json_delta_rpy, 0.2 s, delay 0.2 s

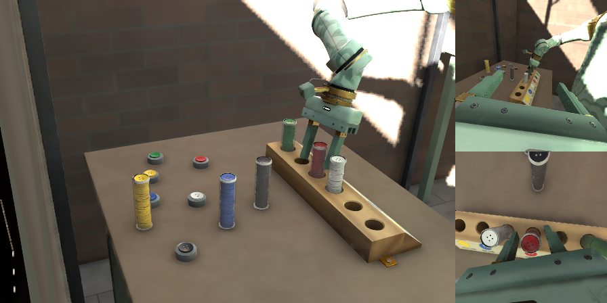R 394 -259 88, 33 8 -94, 23 -97 0, 52. L 333 126 269, 14 -99 -7, -99 -13 -10, 110. Base. Camera 988 420 562, -43 -77 -46, -88 48 2

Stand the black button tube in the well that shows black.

{"right": {"position": {"x": 3.4, "y": -1.1, "z": 9.7}, "rotation": {"roll": 0.1, "pitch": 0.1, "yaw": -0.5}}}
